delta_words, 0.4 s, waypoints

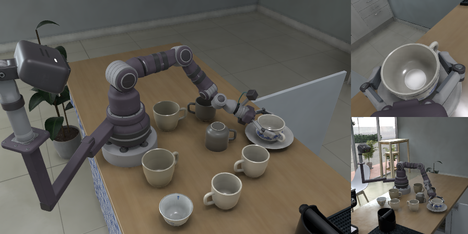R 303 604 791, 91 35 -21, -23 0 -97, 92. Camera 654, 0 58 81, 100 1 0

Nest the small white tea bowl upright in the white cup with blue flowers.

R left 22 up 88 near 23 tipaway 1 cw 8 tipleft 3
